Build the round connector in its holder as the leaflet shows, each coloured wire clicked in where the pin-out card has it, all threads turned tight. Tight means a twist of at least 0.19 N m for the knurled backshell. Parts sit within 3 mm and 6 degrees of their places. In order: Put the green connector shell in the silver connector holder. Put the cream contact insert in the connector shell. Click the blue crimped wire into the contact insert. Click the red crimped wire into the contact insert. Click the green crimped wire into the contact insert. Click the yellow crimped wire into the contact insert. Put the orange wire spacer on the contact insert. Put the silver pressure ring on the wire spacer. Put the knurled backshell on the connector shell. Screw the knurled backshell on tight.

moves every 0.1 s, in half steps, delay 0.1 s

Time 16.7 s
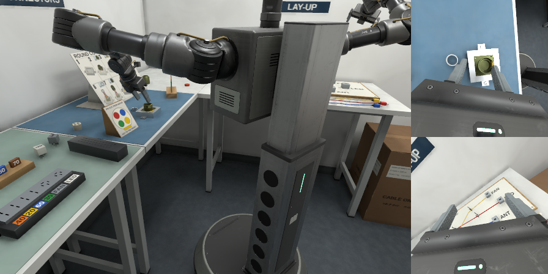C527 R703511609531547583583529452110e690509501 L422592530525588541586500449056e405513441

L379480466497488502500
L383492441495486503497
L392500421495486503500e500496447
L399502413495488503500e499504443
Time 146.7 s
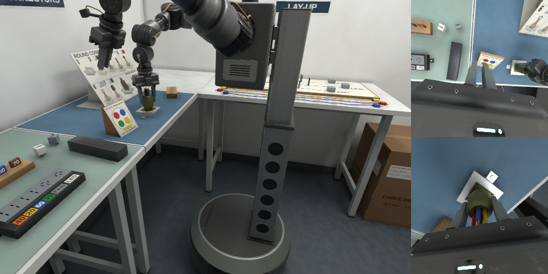C527 R431597528499600500586501550050e458504578 L412544464462591514535500594013e453466396

R502500498500598500500e500500500
R502500498500616498500e500500500
R502500498500618498500e500496498
R502500498500620500500e500502502
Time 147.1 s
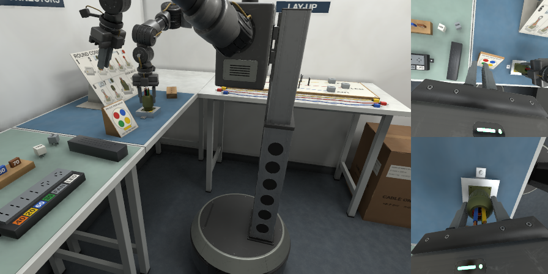C527 R431597528500600500597500475050e458504578 L412544464462591514535500594013e453466396

R500500498500620500500e500500500
R500500498498620500500e500504502
R500500500498620500500e500502502
R500500500500618500500
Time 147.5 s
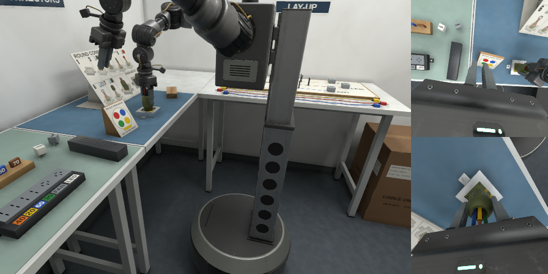C527 R431597528500600500554500416050e458504578 L412543464462591514535500594013e453466396

R500500500500610500512e499516508
R500500500500574500500
hold
R500500500500490500500
